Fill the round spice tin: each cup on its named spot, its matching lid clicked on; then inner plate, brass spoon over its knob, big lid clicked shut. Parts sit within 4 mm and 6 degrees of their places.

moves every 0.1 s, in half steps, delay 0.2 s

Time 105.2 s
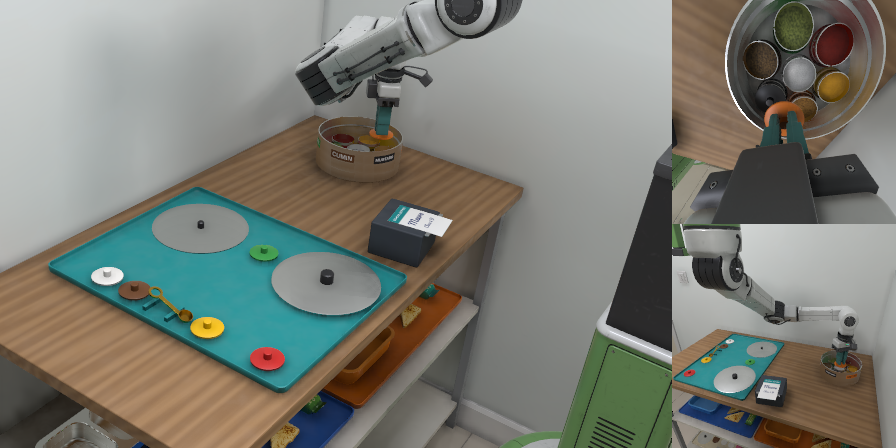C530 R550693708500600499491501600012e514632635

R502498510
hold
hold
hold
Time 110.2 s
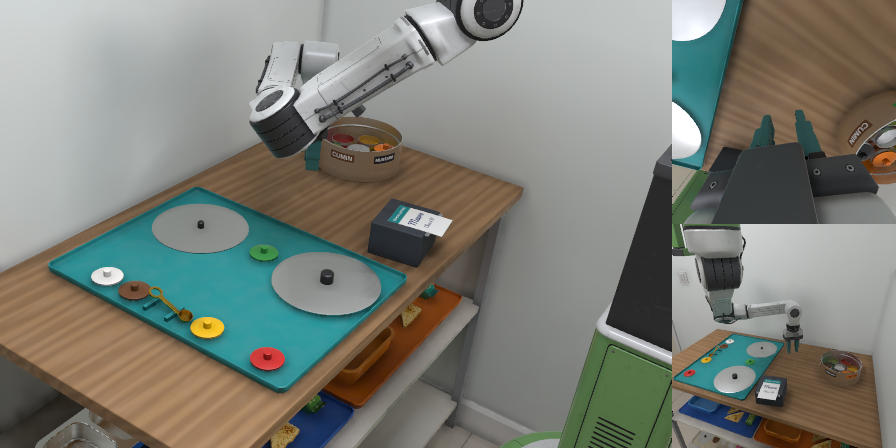C530 R504694649500600500491500600033e495633564

R432498412e513474418
R433500412e516472421
R433500412e518470426
R434500411e520472432
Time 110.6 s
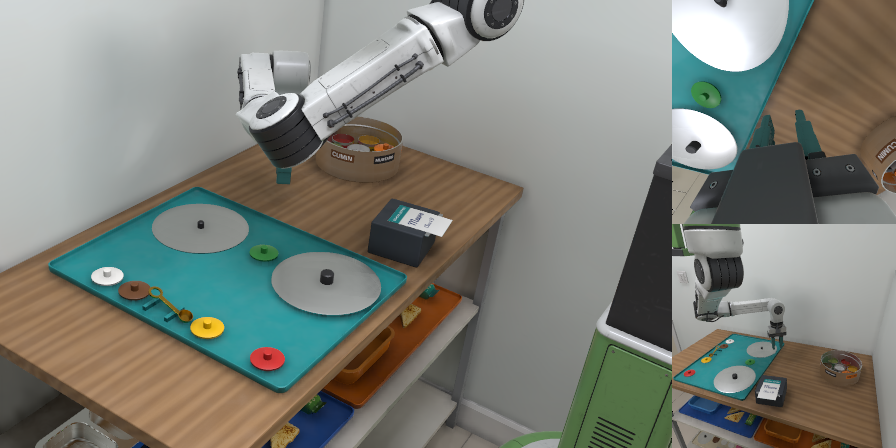C530 R490694631500600500491500600033e498628546

R433500412e521474439
R433500412e521474443
R433498412e522474450
R434498411e521476457
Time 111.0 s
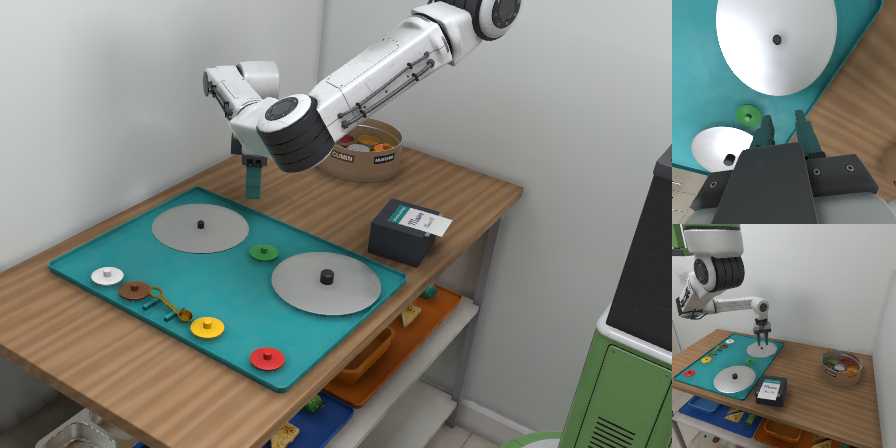C530 R476694612500600500492500600033e502622533

R432500412e518478462
R433502412e515482469
R433502412e512482475
R434504411e510484480
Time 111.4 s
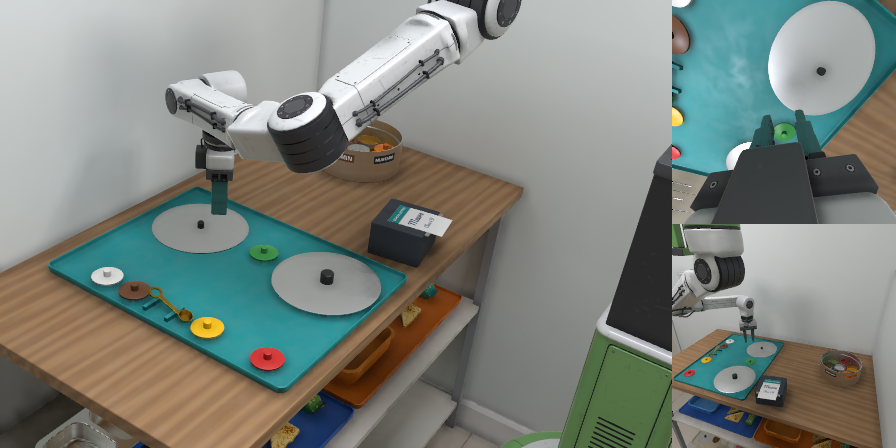C530 R462694593500600500491500600033e506617525

R433506412e507488486
R435510413e502492492
R435514413e498496499
R436522416e494502508
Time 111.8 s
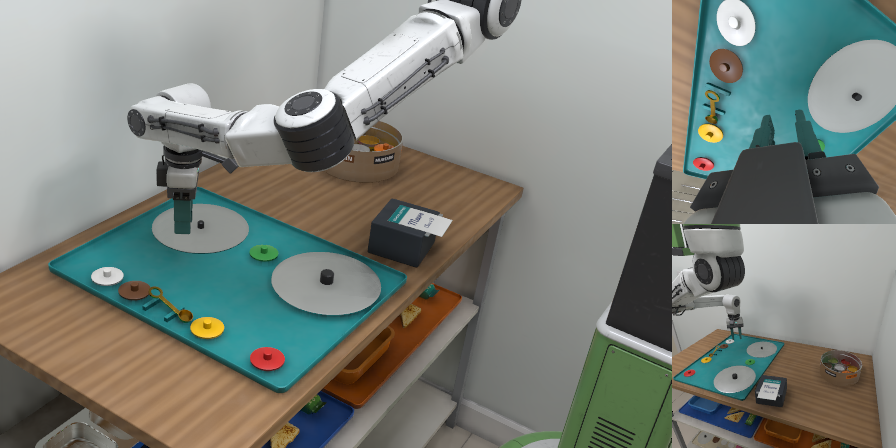C530 R448696575501600500491500600033e507615522

R442532423e488506516
R461536448
R478532472
R491522491
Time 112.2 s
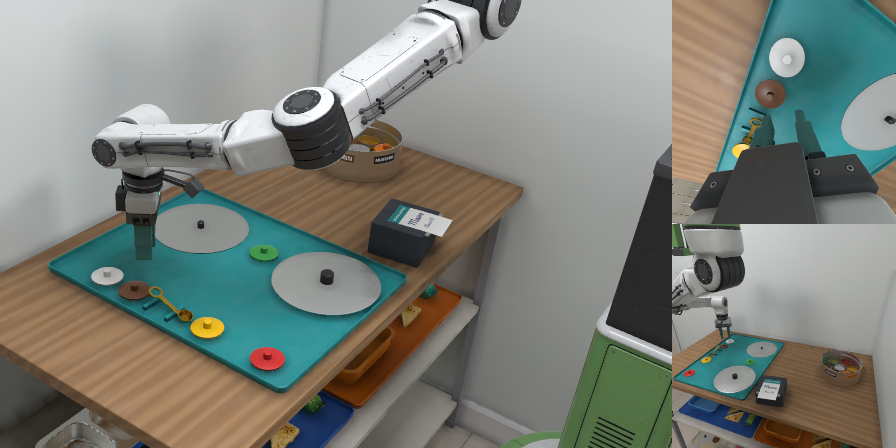C530 R435701558501600500491500600033e505616525

hold
hold
R502498501
hold
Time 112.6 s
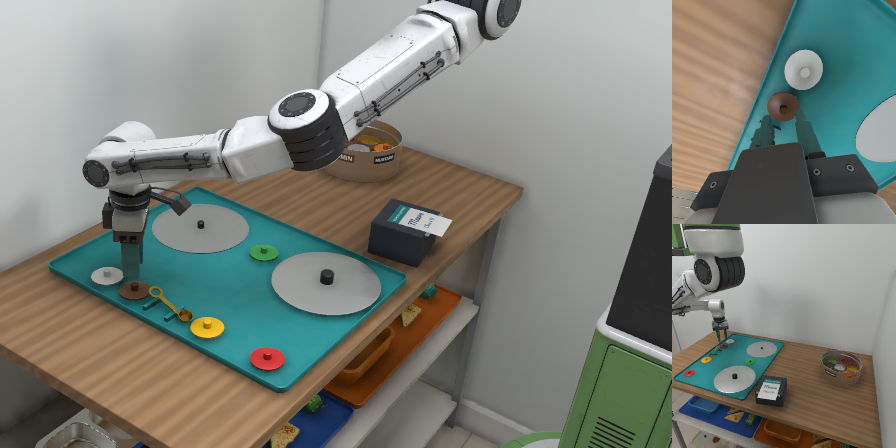C530 R433705556500600500491500600033e505617526

R501506498
R501516498
R500530500
R500542500
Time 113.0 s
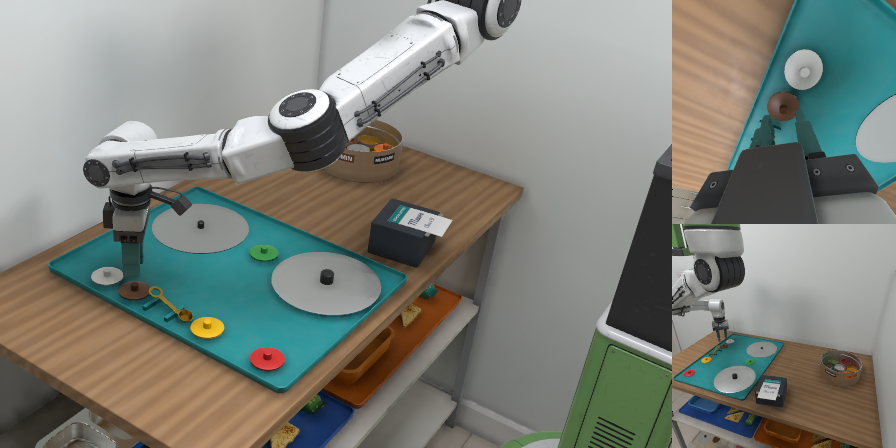C530 R433706555500600500491500600033e505618526

R500542500
R500530500
R502516501
hold
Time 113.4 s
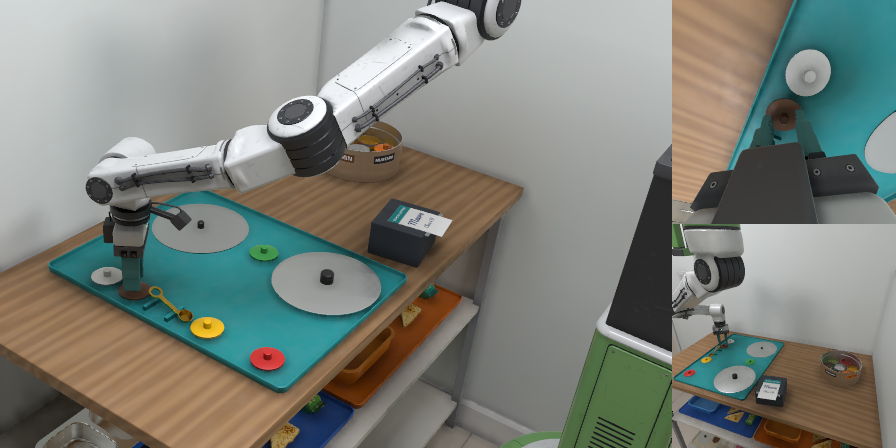C530 R433713555500600500491500600033e504622530

hold
hold
R500500500500500500475
hold
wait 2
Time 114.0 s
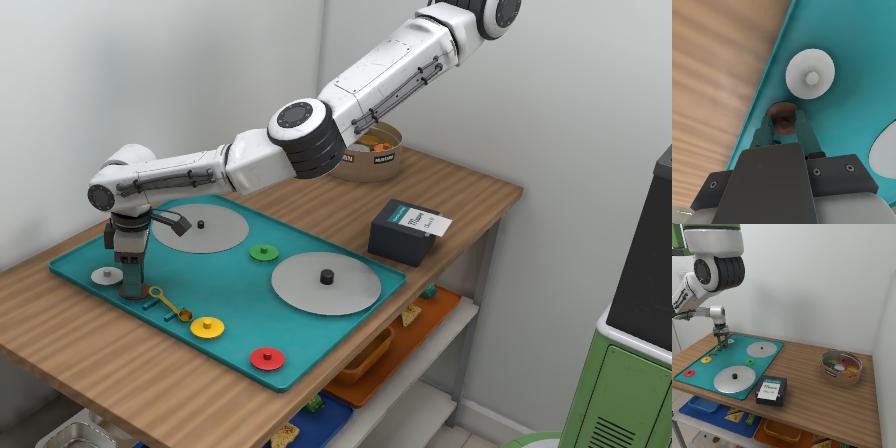C530 R433715555500600500491500600033e504623530

hold
hold
hold
hold
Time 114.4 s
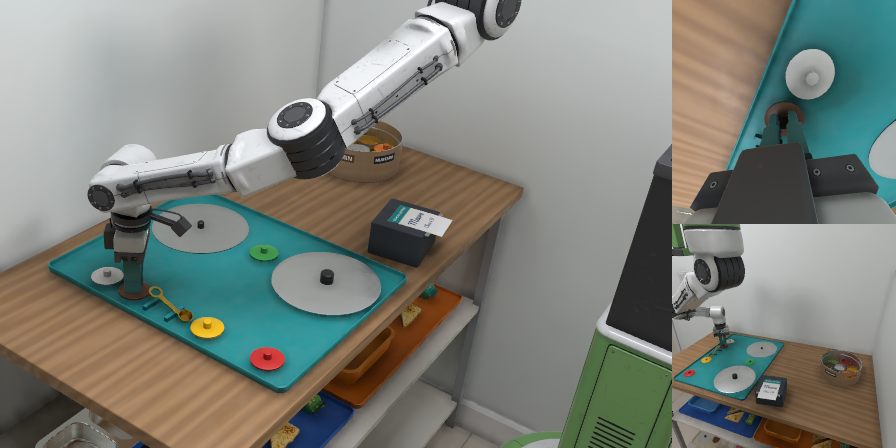C530 R433715555500600500491500600012e504623530

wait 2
R501480503
R505458507
R518436527e507468468
R534426550e508464464
R547432569e507470472
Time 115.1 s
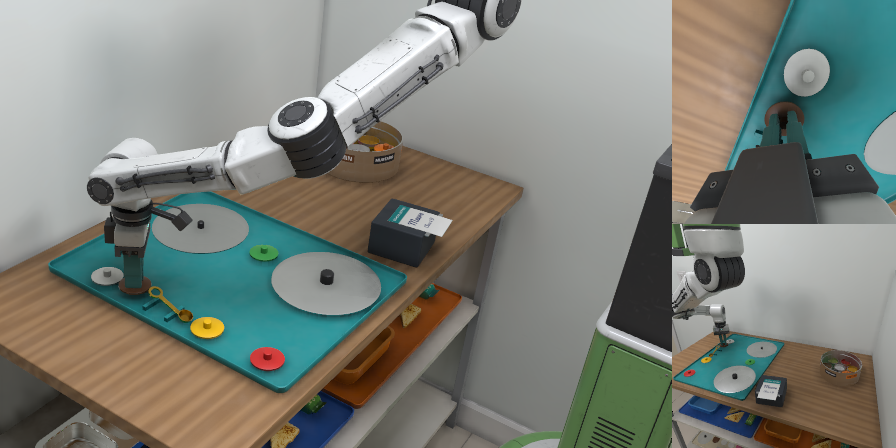C530 R434709557500600500491500600012e505619526

R557446581e506482483
R563464590e499494497
R563474595e495500506
R564482597e489504514
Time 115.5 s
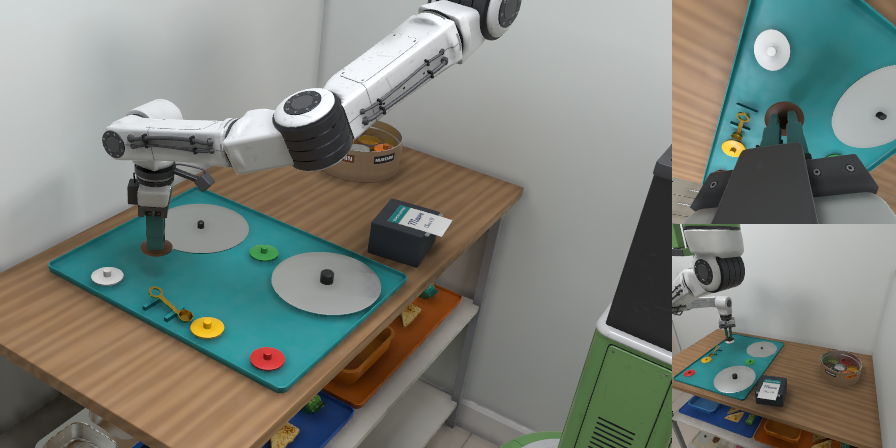C530 R444696572500600500491500600012e506615522

R565486596
R567492597
R565496596
R566498598e477518544
